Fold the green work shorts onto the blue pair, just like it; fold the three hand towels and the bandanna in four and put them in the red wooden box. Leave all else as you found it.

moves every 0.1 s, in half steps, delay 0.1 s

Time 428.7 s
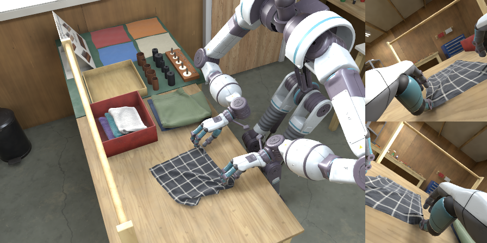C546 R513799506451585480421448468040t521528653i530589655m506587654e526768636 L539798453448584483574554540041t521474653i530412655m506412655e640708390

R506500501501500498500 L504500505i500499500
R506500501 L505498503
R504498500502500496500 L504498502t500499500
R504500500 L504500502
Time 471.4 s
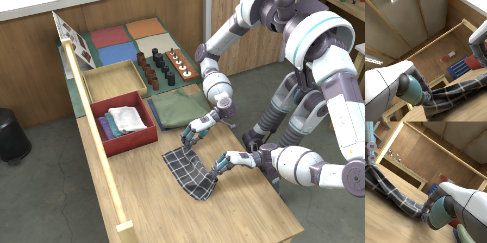C546 R498800506451584476425445463000t523551651i531569654m506567652e527766644 L524787454422556472554583516000t521451653i530440654m505440654e635718393

L501494503496500507500
hold
hold
hold
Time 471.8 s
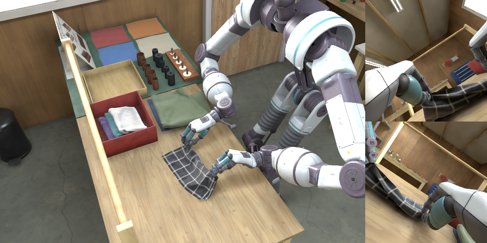C546 R498800506451584476425445463000t523551651i531569654m506567652e527766644 L524785454419550470548586514000t521451653i530440654m505440654e634719394

hold
R500490500502500496500 L497494496503500495500
R498478499503500495500 L494486495506500488500
R496464498505500491500 L490474493508500480500
R494460499505500489500e480488492 L490470493509500473500
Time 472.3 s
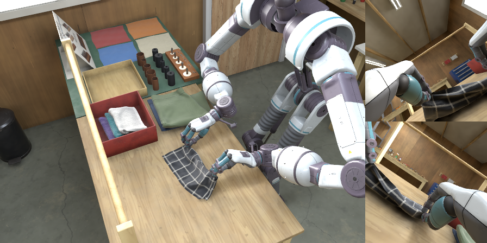C546 R498797506453585477424447463000t523551651i531569654m506567652e526766643 L523784454422555472553583516000t521451653i530440654m505440654e636715392

R494456499504500488500e474486489 L488466492511500470500
R494456499505500487500e475488487 L488468492513500471500
R495458497505500487500e478490486 L488470494513500471500
R495458497505500487500e477490484 L488468494513500471500
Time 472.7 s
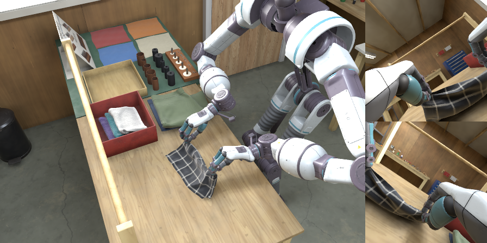C546 R497789506460590480419456461000t523551651i531569654m506567652e521763641 L521778452435572477568569523000t521451653i530440654m505440654e638705389

R495458497505500489500e475490483 L489470495511500470500
R494460499506500488500e476490481 L489472495511500470500
R493458496505500487500e475488478 L489472495513500471500
R493462496506500483500 L488472492513500471500
